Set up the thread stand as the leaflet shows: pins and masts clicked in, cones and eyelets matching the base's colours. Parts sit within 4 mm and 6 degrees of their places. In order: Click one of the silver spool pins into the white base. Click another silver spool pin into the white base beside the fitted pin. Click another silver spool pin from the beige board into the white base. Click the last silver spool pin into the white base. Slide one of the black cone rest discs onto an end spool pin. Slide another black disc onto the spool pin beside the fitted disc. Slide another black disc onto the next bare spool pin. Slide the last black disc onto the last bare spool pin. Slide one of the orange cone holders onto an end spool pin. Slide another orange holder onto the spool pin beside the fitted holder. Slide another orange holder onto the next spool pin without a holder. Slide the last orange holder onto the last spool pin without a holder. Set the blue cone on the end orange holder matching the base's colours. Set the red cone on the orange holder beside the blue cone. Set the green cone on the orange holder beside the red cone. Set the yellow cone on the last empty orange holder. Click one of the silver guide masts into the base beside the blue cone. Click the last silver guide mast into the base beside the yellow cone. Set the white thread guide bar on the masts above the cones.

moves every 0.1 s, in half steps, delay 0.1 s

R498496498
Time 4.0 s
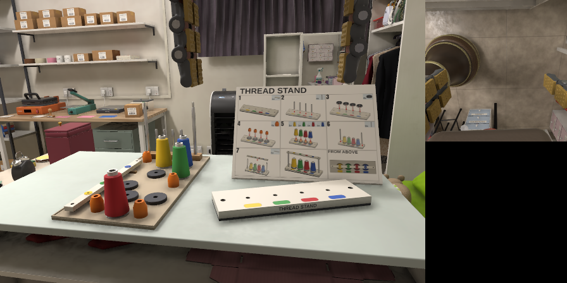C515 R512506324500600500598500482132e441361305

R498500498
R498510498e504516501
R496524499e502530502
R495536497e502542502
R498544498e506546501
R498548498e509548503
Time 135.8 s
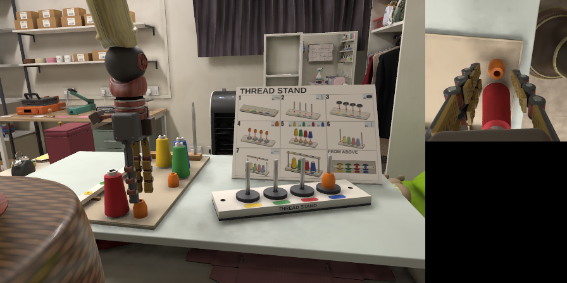C515 R456569410500600500487500401047e440406367

R500528498
R499514496
hold
hold
R500498498500500500480
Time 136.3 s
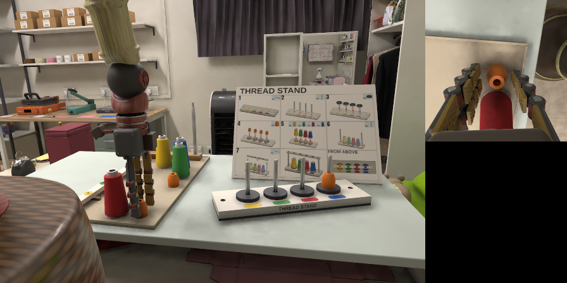C515 R456576410500600500487500401047e442410372

hold
hold
hold
hold
hold
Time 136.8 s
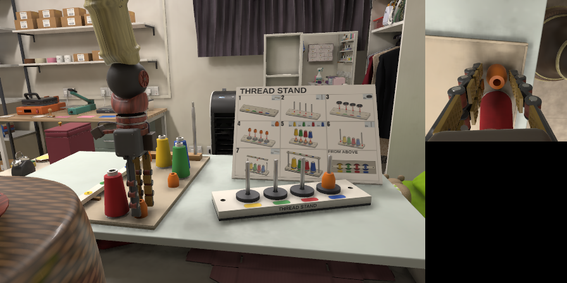C515 R456576410500600500487500401036e442410372

hold
hold
R502498498500500500495
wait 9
R499498496
hold
hold
hold
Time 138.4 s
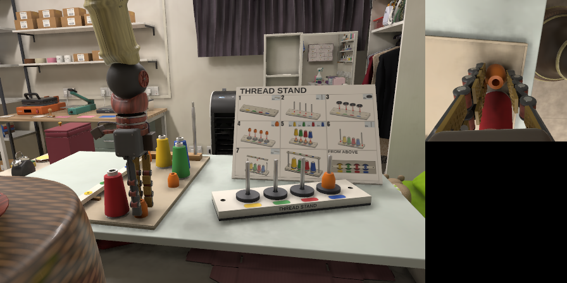C515 R456576410500600500487500401030e442410372

R500478498
R502452498
R510422500
R520406501
R543404505500498500500
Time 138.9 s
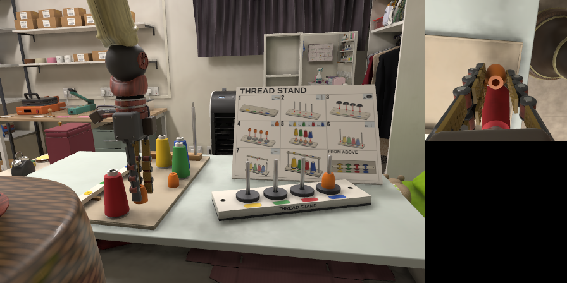C515 R457565410500600500487500401030e440404365

R566414510500496500500
R589436512498494500500
R604456516498492500500
R610474515498492500500
R612480514500490498500
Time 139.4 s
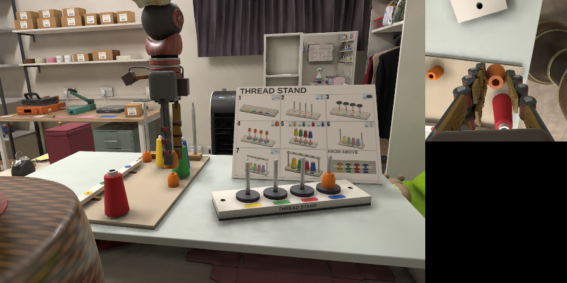C515 R478547413499600500492500400030e444397356

R613484512502490498500
R614484514502490498500
R612486514500490498500
R610484517499490496500
R610484515500490498500
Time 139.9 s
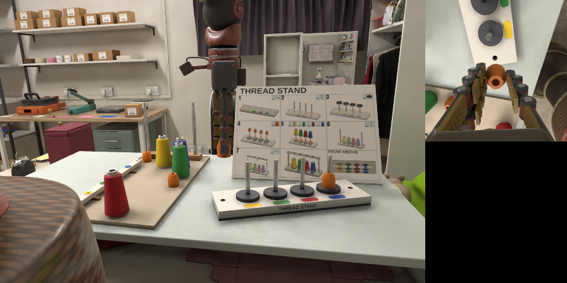C515 R508544417499600500502500400030e458401359

R610484515502490498500
R609486513502492498500
R607484513500492498500
R605486513500492498500
R600490514502492498500
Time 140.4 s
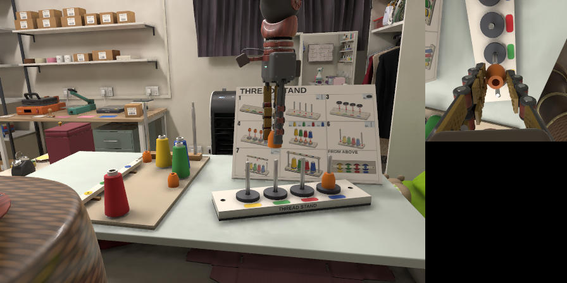C515 R538540421499600500510500400030e473409363

R575508510502494498500
R547526505
R521530503
R504520499
R498506498
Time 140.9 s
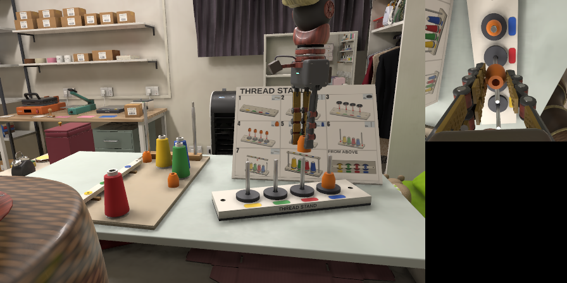C515 R554545423499600500513500401030e484419367

hold
hold
hold
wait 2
R496496499
R494494499
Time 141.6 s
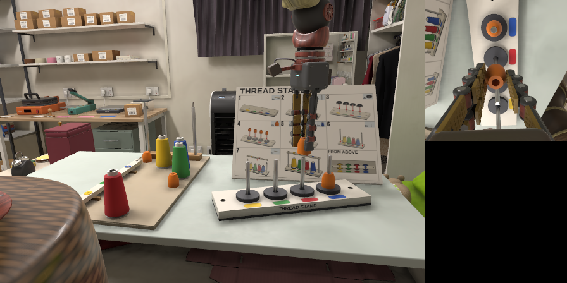C515 R554546423500600500513500401030e485420367

hold
hold
hold
R498506498
R497514496
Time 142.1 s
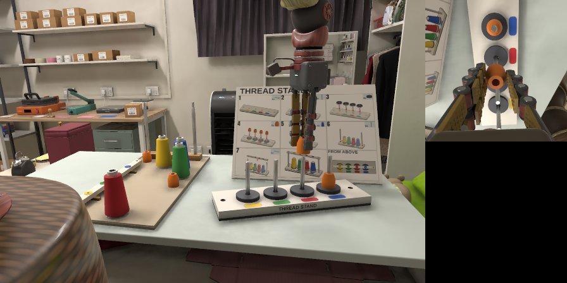C515 R553546423500600500513500401030e484419367

R497518496
R500518498
R498528498
R498540498
R498554498
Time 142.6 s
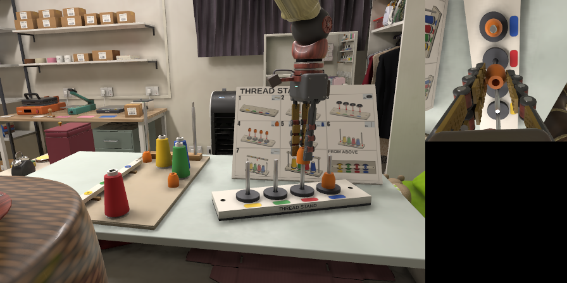C515 R553553423499600500513500401030e486423368

R498560498
R498550498
R498536498
R498526498
R495520497
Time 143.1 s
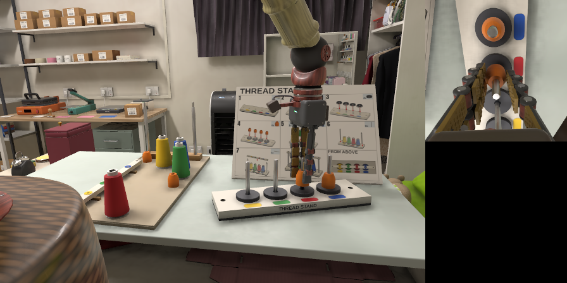C515 R553567423499600500513500401030e490430372

R498510498
hold
hold
R498498498500500500516
hold
hold
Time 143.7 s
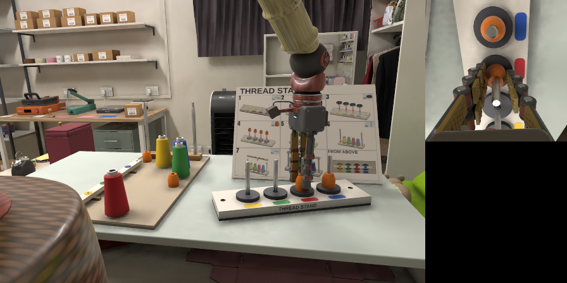C515 R553569423500600500513500401030e491432372

hold
hold
hold
hold
hold
R498484498
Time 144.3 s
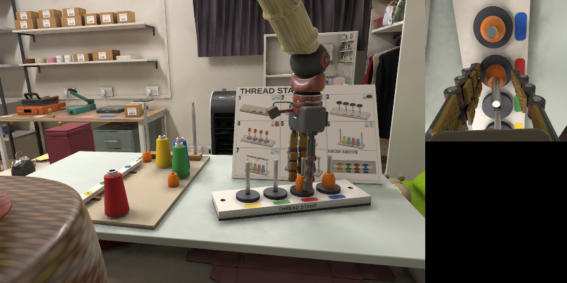C515 R553570423500600500513500401046e491432372

R498466498
R498440498
R494414499
R482402503500498500500
R463404510500496500500
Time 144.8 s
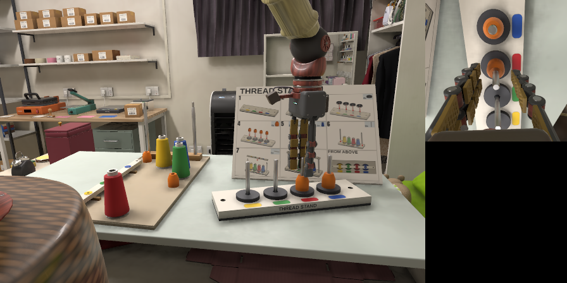C515 R553559423500600500513500401046e488425370

R440426520498490500500
R417454528498482500500
R402484532500478500500
R396500533500476502500
R396508531500476502500
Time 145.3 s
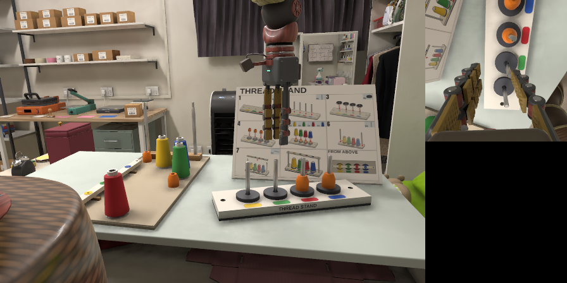C515 R536543429501600500525500403046e474413368

R396510533500474502500
R396510533500474500500
R396508533500474500500
R396508531500474502500
R396510531500474502500
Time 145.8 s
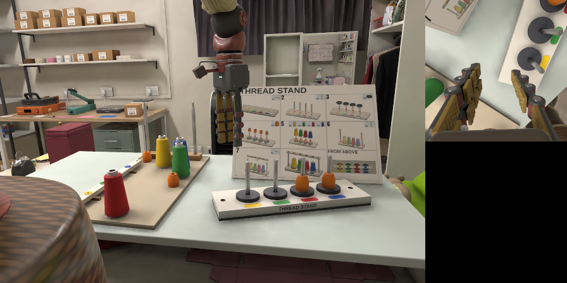C515 R508546439501600500547499412046e461409373

R398508533500476502500
R398508535500476502500
R402518532500478502500
R407532529502480502500
R426546520502486502500
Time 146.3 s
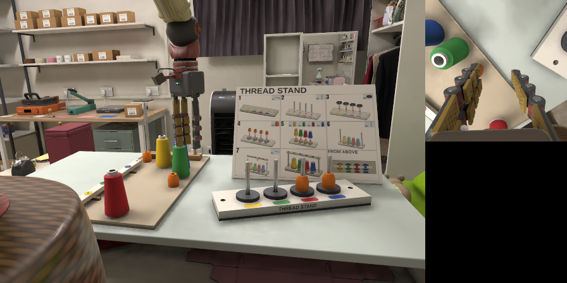C515 R481550448501600499566499425046e449409378

R455554511
R481548505500498502500
R496532501
R500516498
hold
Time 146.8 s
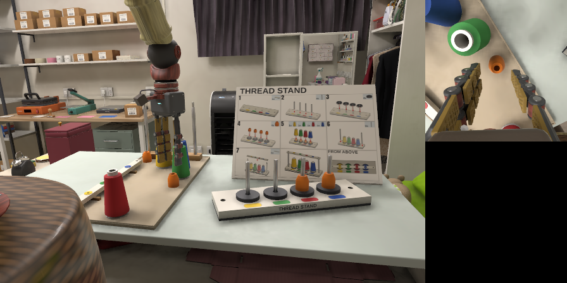C515 R470563452500600499571499430046e446415385

hold
hold
hold
hold
R502498498
R504498497
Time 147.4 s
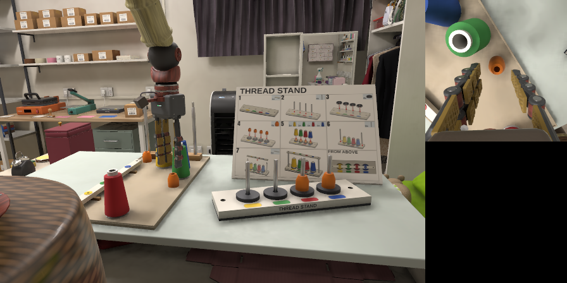C515 R470563452500600500571500430046e446416386

hold
hold
hold
R500512498
R500528498
R500540498
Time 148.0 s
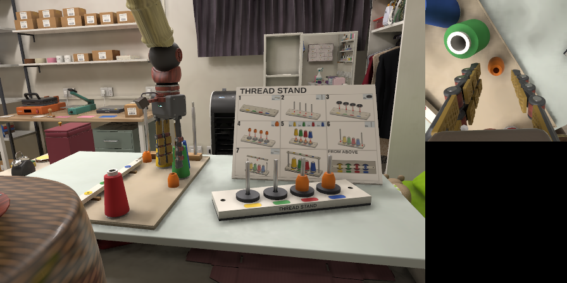C515 R470564452500600500571500430046e446417386

R500542500
R499538496
R499528496
R502512498
hold
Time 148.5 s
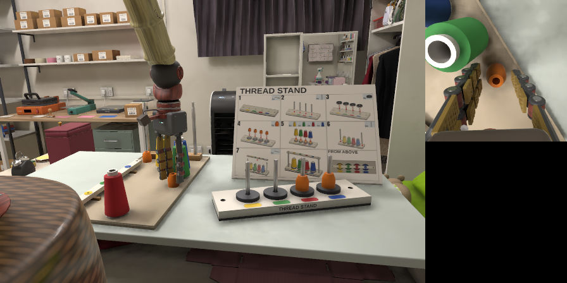C515 R470575452500600500571500430046e448423391

hold
R500496498502500500480
hold
R500498498500500500500
hold
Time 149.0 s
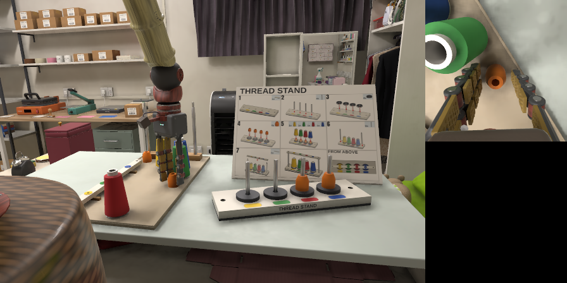C515 R470576451500600500571500430046e448423391

hold
hold
hold
hold
R500496498500500500495
hold
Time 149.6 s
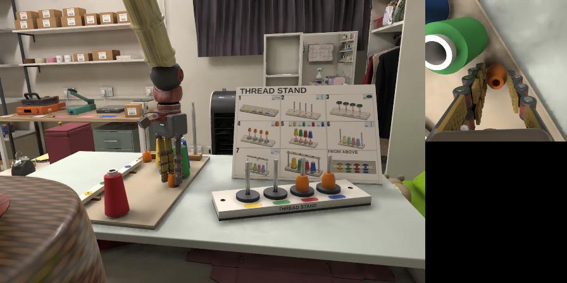C515 R470576451500600500571500430030e448424391

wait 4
R500478498
R504456497
R518432489500502500500
R535422480500506500500
R560428470500516500500
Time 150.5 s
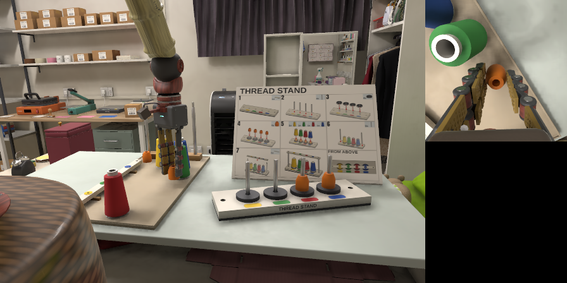C515 R472568451500600500571500429030e448418387

R581446461498522500500
R590458457498526500500
R593462459498528500500
R592464457500530498500
R592464455500530498500
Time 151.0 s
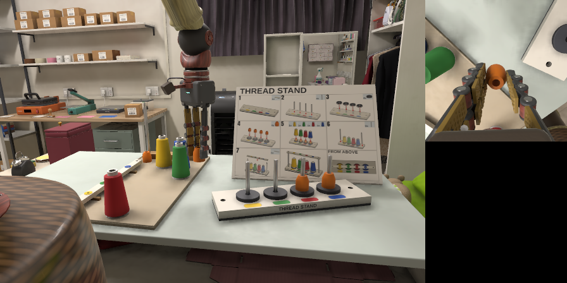C515 R492554441499600500555501417030e456411376

R592464455500530498500
R590464457498530498500
R590466457498528498500
R590466457500526498500
R584468458500524498500
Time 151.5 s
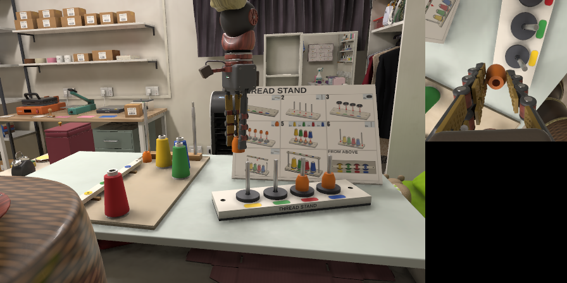C515 R518545430499600500530500405030e465409368

R575474462500522498500
R556496471500516498500
R535520480500508498500
R515526492
R504518497
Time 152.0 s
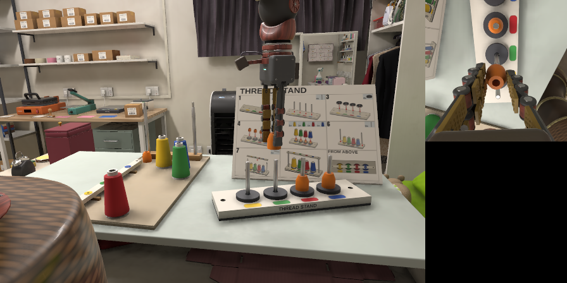C515 R536543421500600500514500401030e474411364

R498506498500500500500
hold
hold
hold
hold
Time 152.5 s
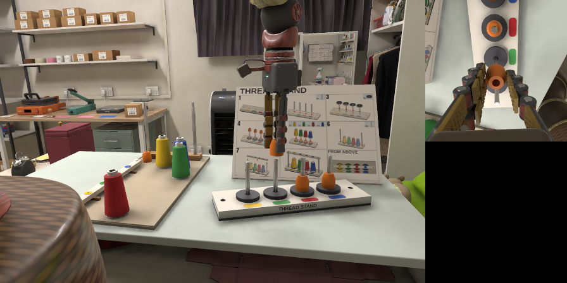C515 R537546421500600500514500401030e475412365

hold
R496496499
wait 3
R496506499
R496514499
R496518499
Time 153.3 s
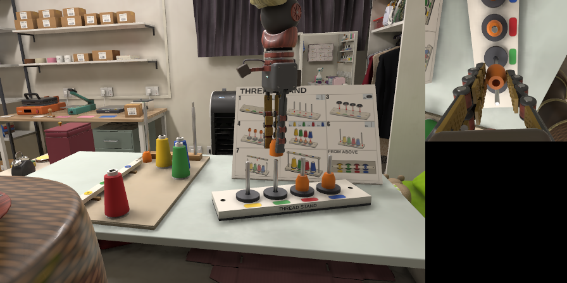C515 R536546421500600500514500401030e475412365

R498518498
R498530498
R498542498
R498554498
R498558498
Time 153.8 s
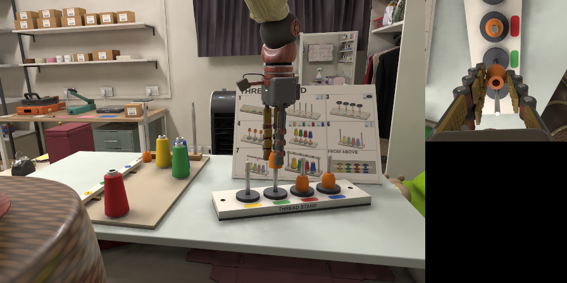C515 R536555421500600500514500401030e478417367

R497550496
R497536496
R495526497
R496520499
R498512498
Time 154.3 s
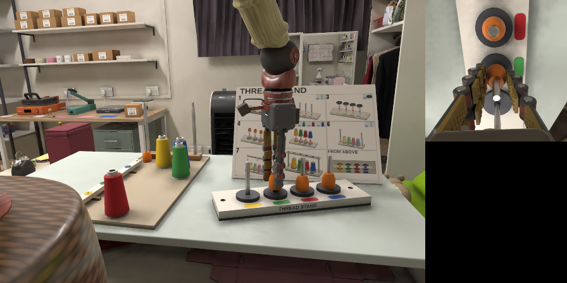C515 R536568421500600500514500401030e481423371

hold
hold
R497496496500500500516
hold
hold
hold
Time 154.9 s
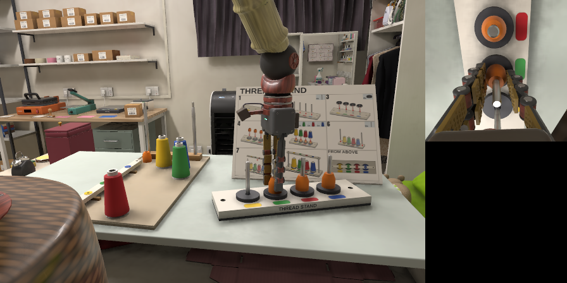C515 R536570421500600500514500401031e482425371

hold
R498496500
R498492500
R498476500
R498454500
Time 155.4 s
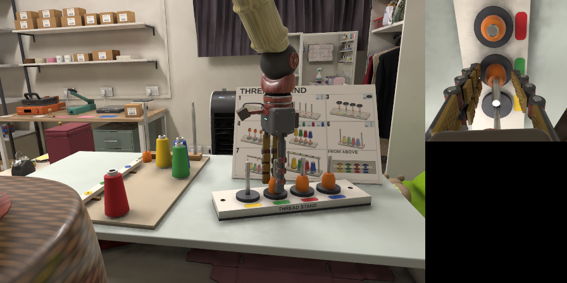C515 R536569421500600500514500401047e482424371

R496426501
R492404501
R478398516500498500500
R463408532500492500500
R442436552500480498500
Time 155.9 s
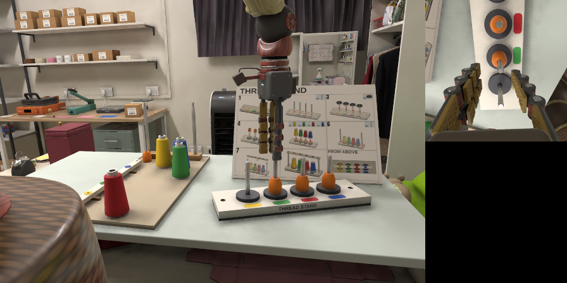C515 R533548423500600501515501401046e475414367

R427462564502470498500
R418482572504466497500
R418494572504466497500
R416500570504466499500
R418500572506464499500
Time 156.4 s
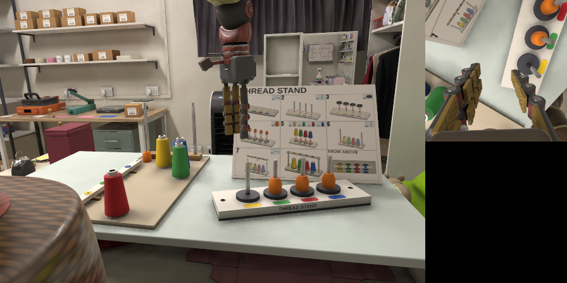C515 R514541441503600503542501409046e463409371

R420500570506464497500
R420500568506464497500
R422500567506464497500
R424500567504464499500
R426500567504464499500
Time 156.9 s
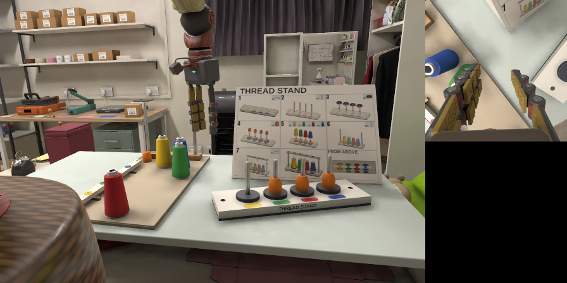C515 R492542461504600507570502428046e453410379

R426498567506464497500
R423500565506462497500
R423498565506462497500
R422500567506464499500
R422500569506464499500
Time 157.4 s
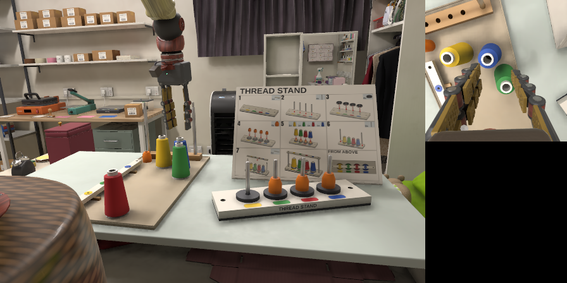C515 R472543479503599512590502457046e444414387

R420500572504464497500
R420500572504466497500
R420506570506466499500
R424516567506468499500
R433538560504472499500
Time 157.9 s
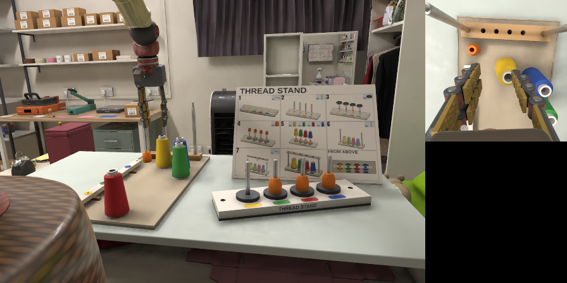C515 R450545499501599515599501488046e435421398

R445560549504480499500
R466570530504490499500
R484562513
R496542501502500502500
R502524498
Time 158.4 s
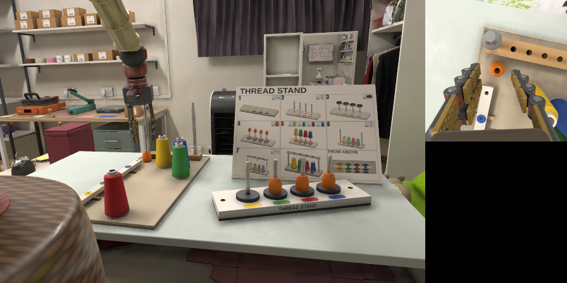C515 R439561509500599517600499500046e430434408

R504508497
hold
hold
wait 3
R503496495
R505496495
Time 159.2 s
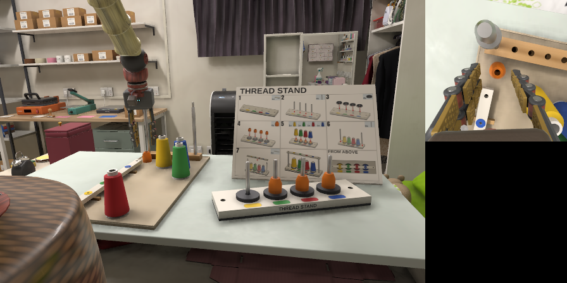C515 R439563509500598517600500500046e430437409

hold
hold
hold
R502514498
R502530498
R502542498
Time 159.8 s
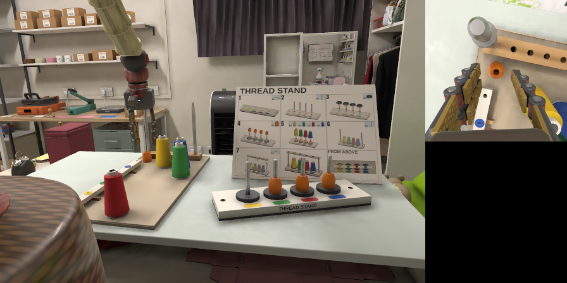C515 R440564509500598517600500500046e431437409

R502542500
R501538496
R501528496
R502512498
R502502498
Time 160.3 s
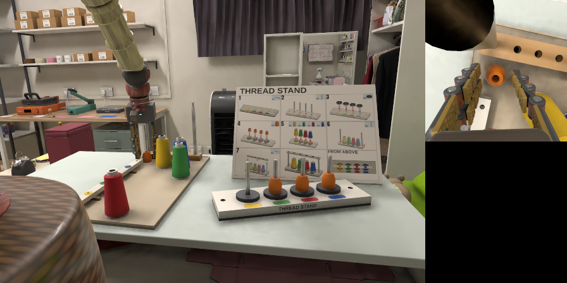C515 R440575509500599517600500500047e431444413

hold
R501496496500500500480
hold
hold
hold
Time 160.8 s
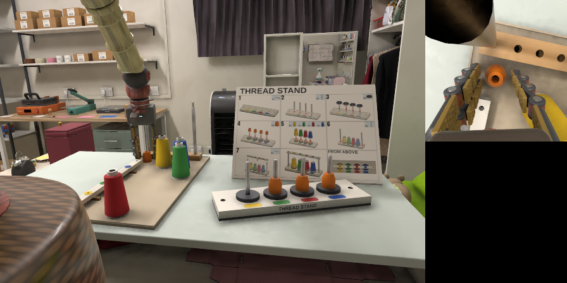C515 R440576509500599517600500500047e431444413

hold
hold
hold
hold
hold
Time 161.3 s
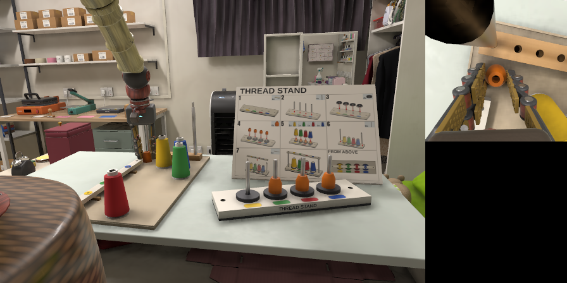C515 R440576509500599517600500500031e431444413

R502496498500500500494
hold
hold
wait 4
R500478498
R500456498
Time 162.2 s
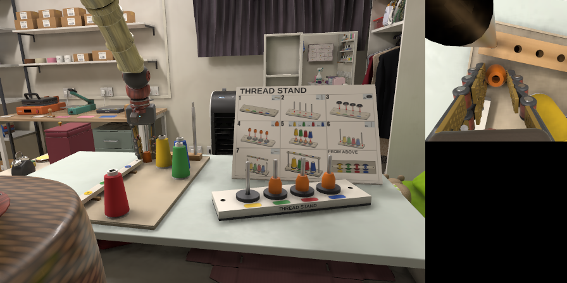C515 R440576509500599517600500500031e431445413

R502426498
R505408493
R512396488
R520400474500502500500
R536414458500512500500
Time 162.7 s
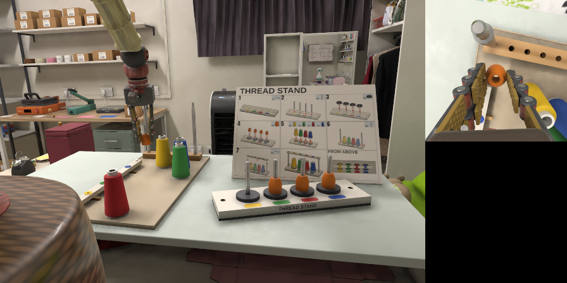C515 R441557508500598518600500500031e431432407

R550430445498522500500
R558454434498528500500
R563474427498534500500
R566488422498536500500
R566492422498536500500
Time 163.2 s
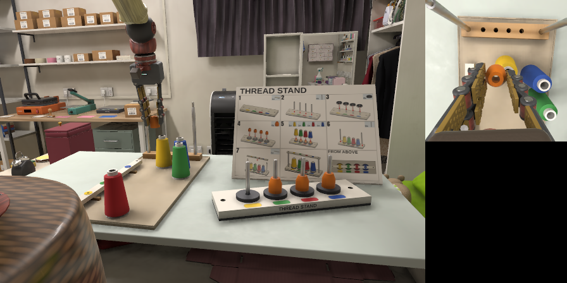C515 R453542493503598518598500480031e435417393

R565494423500536498500
R565494425500536498500
R563494427498536500500
R562494429498536500500
R560494430498536498500
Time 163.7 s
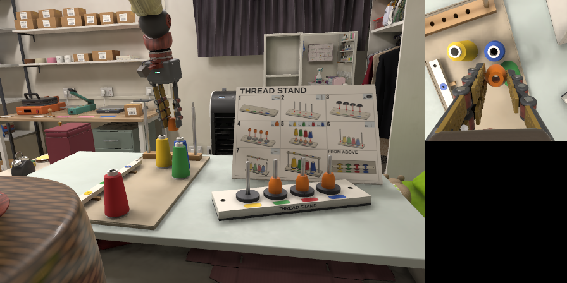C515 R471540474509598516586501449031e441409382

R558494430500536498500
R558492430500536500500
R557494428498536500500
R560494430498534498500
R562494429498534498500
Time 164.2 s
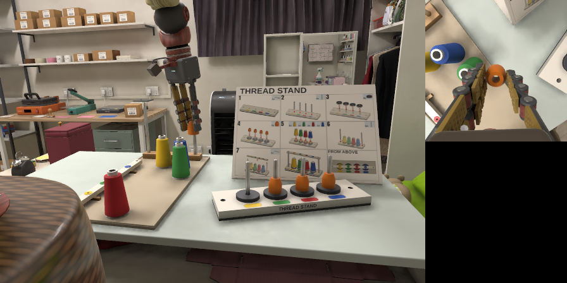C515 R487540455513598512564501423031e446404372

R563494427500536500500
R565492425500536500500
R564494421498536498500
R566494420498534498500
R564498421498532498500
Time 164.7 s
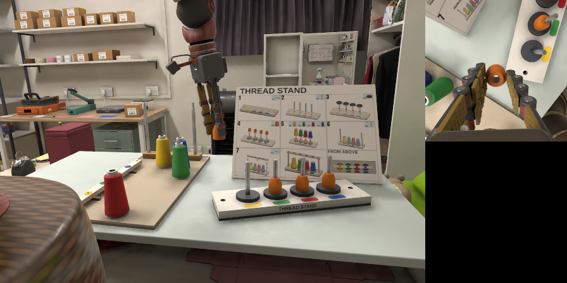C515 R504539435516599507535501406031e451401364

R561500427500528498500
R546516446500520498500
R527530465498512498500
R510532484
R501520496
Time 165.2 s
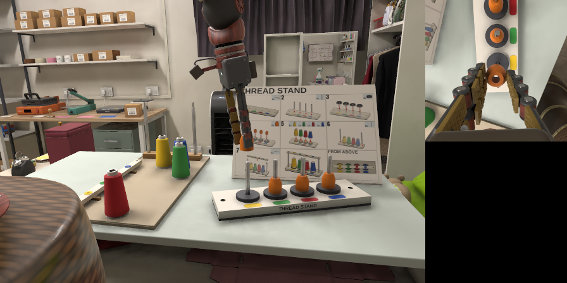C515 R518543419517599502514500401031e457402359

hold
R497498496502500500500
hold
hold
hold
